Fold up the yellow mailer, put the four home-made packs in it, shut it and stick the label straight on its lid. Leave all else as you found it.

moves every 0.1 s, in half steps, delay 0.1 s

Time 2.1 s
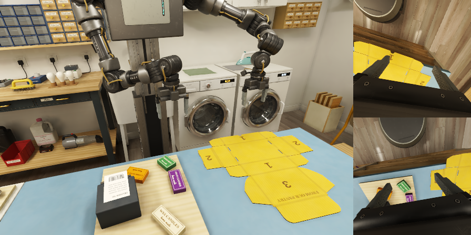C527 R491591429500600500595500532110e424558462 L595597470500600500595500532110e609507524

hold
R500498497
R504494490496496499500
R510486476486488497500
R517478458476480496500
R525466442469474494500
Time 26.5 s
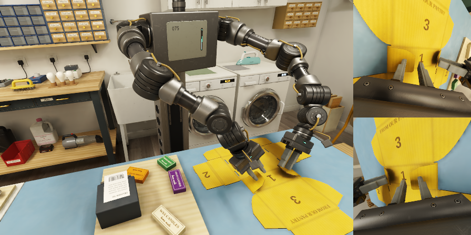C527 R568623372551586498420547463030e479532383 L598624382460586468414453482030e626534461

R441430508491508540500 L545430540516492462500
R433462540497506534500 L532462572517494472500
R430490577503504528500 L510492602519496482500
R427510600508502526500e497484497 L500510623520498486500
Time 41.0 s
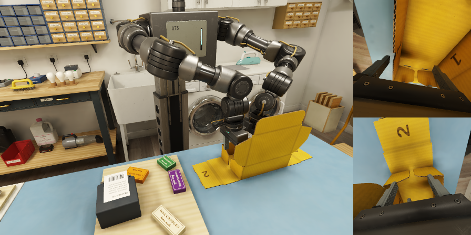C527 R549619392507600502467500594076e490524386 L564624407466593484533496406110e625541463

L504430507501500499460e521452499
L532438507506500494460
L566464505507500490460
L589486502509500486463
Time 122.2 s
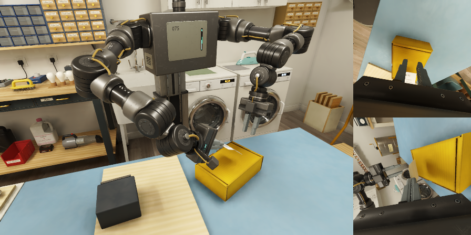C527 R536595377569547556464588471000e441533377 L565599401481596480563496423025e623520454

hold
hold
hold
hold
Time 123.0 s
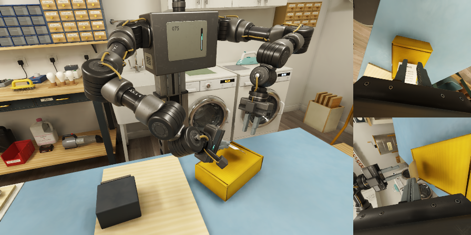C527 R539597380568547556463588471000e442534378 L565599401481596480563496423025e623520454

R500500500
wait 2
R500512500 L478514483
R500526500 L454530464
R499532499 L444542457
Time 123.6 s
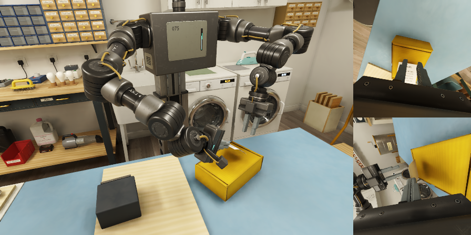C527 R539598380568547556463588470000e443535378 L562601399481596480563496423025e618522451

R497532497 L448544459
R496532499 L459546467
R496534499 L471546476
R490536493 L483540486
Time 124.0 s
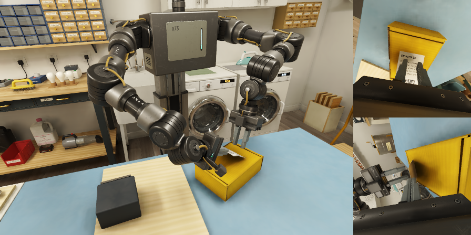C527 R538605379568547556464588471000e446539379 L552611391481596480563497423025e607529445

R486542489 L490536493
R486544489 L497530497
R490538493500500500520 L499524501
R496516499 L500512500
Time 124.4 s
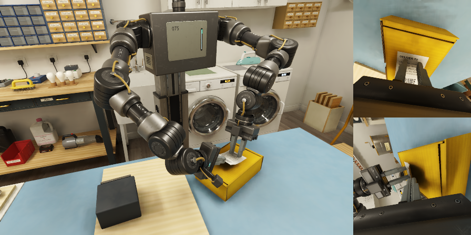C527 R536614377568547556464588471000e449543381 L550618389481596480563497423025e605533445

R500496500
R492492494
R479494481 L501508501
R466494471
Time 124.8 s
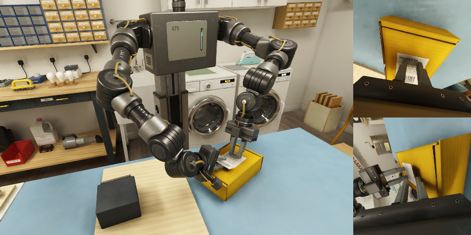C527 R535614377568547556464588471020e448542380 L550618389480596479563497423025e604533445

R468492473497500503480
R500494497484500521500
R537496529471500537500
R566500553476500529500
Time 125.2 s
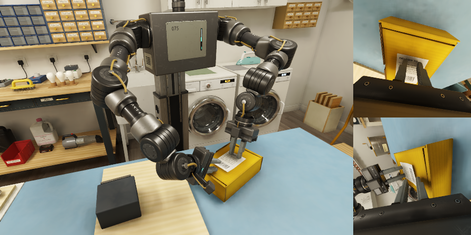C527 R532613374564557552456582465011e447536378 L550618389481596480563496423025e604533445

R574510559489500514500e544494499
R556522546
R531526523
R506520503
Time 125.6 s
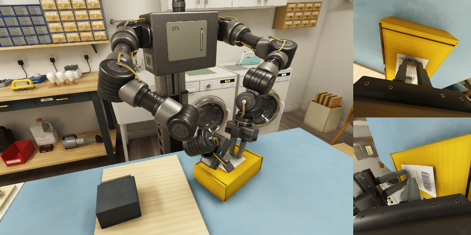C527 R544616384557567547448574458000e455537379 L550618389480596479563496423025e604533445

R489512491
R475508480 L506508506
R463508471 L507508507
R456508464 L510508507
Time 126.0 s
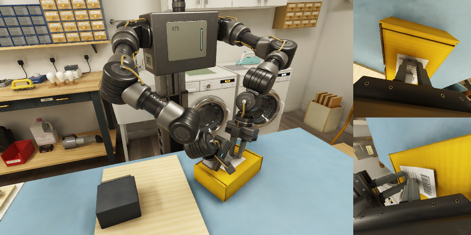C527 R543617383558566548449575458000e453537379 L551618390480596479563496423025e605533445

R455508463 L510508507
R455508463 L510508507
R456506464 L510504507
R458488466 L513482507e511480500
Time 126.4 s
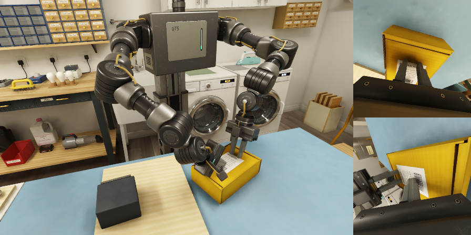C527 R535617377558566548449575458000e449535378 L551618391480596479563496423025e606533446

R456466464499500504540 L513458507501500499535e518466502
R449446457496500504540 L522442517e535458510
R437440453493500507540 L536444534
R430440448493500510540 L556448546
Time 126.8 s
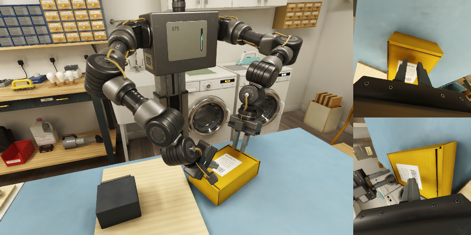C527 R525610368557568546447573457005e442526376 L556610393481596480563496423031e613526448

R427440443491500511540 L566452553
R427442440491500511534 L570458554
R431446444493500510500 L570458554
R454464464 L569454556
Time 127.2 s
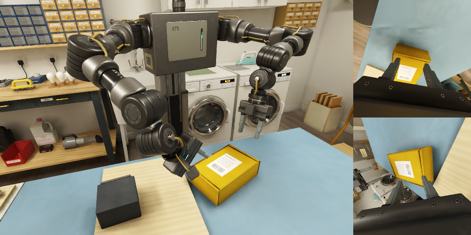C527 R510597356552575541442566453061e436514375 L569600404481596480563496423060e629520459

R483488489500498503500 L563458553
L541472533
R503500500 L517492511
hold
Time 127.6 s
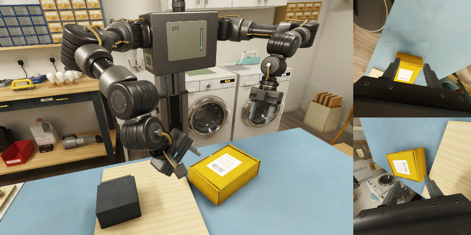C527 R506594353550576541441565452061e437512375 L580593414481596480563496423060e637516468

hold
L497500500
hold
hold
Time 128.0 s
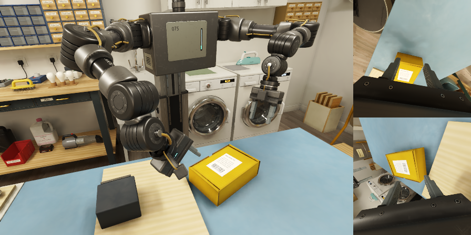C527 R506594353550576541441565452061e437512375 L579593413481596480563496423060e636516467

R503500503 L501500501e503494503
Le503494503
hold
R500500500
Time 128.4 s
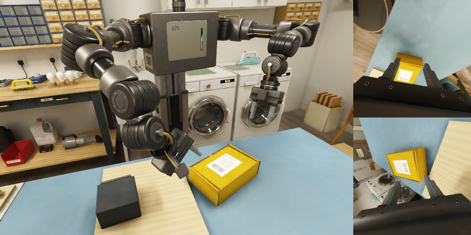C527 R506594353550576541441565452061e437512375 L580593413481596480563496423060e637516468

hold
hold
R527514521501502496460 L469516474500502500465
R551528543504504493460 L438534449
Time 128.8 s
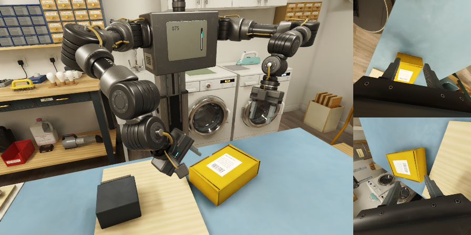C527 R507594353550576541441565452061e437513375 L579593413481596480563496423060e635516465

R562536551507504493460 L421542437500504500500
R562536549506504492460 L423542436
R565534551506504492471 L424540437500504500500e421522440
R565532554506504492500 L424540440e417520444
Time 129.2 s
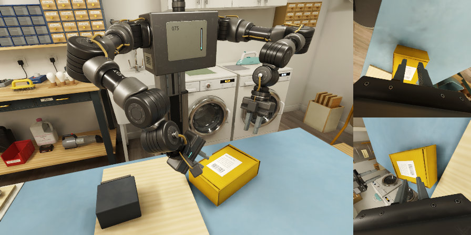C527 R520602364555572543443570456008e439523375 L564602400480596481561497421025e619523451

R559532549506504492500 L427538440497502500500e413524448
R552536544504504493500 L428542441497504500500e411528455
R544538536 L441550451e424530468
R538538527 L459554467
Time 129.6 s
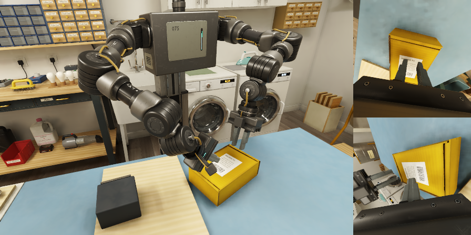C527 R531609374560567544446574460000e443531377 L549611387480596481559497419025e601528442

R528534520 L480548486
R521530516 L496534496
R508524506 L501518501
R500520500
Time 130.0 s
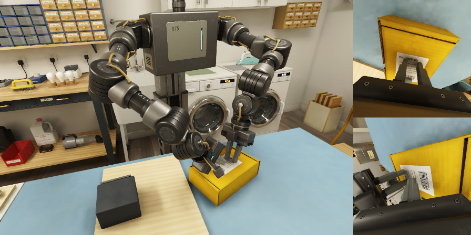C527 R537616378560567544446574460000e448536378 L545618384479596480559496419025e597532441

R497512494
hold
hold
R487504487
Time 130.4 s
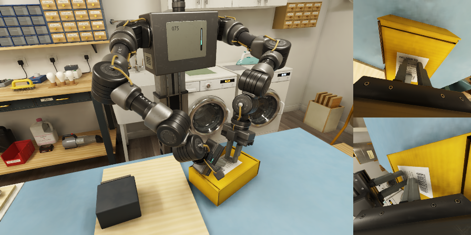C527 R537617379560567544446575460000e448537378 L545618384479596480559496419024e597532441

R473504479
R465506473
R465506473
R465506473
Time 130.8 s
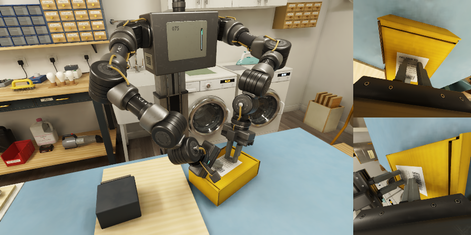C527 R532617375561566544447575460000e445536378 L545618384479596480559496420024e597532441

R463504471 L501508501
R463486471 L504486504
R462464470500500503540 L510462507501500499536
R455446466497500506540 L527442519
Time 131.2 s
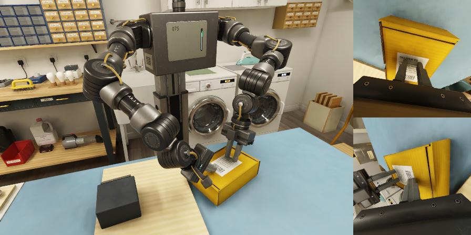C527 R525614369560567544446574461000e441533377 L545615384480596481559496419027e598530441

R445440464494500508540 L546444536
R437438458493500510540 L565448546
R435440454493500510540 L573454552e583466542
R434442450493500510528 L577456553e583464547
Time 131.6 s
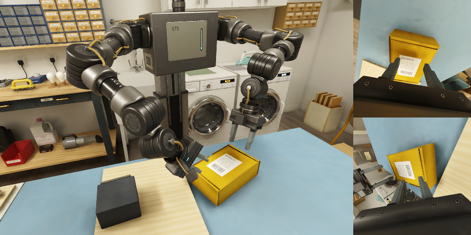C527 R512601360556572540441569457047e433520376 L557604393480596480559496420060e614523448

R435448454494498511500 L576456554e580466553
R458466471496500507500 L574456556
L572458553
L546474533
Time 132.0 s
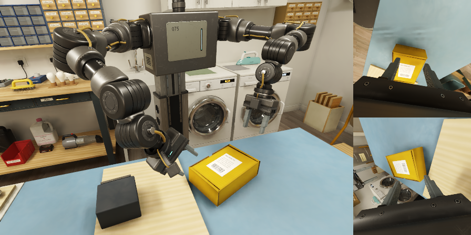C527 R503594354552576538438565455060e430513376 L573594405480596480559496420060e630517460

hold
hold
hold
hold
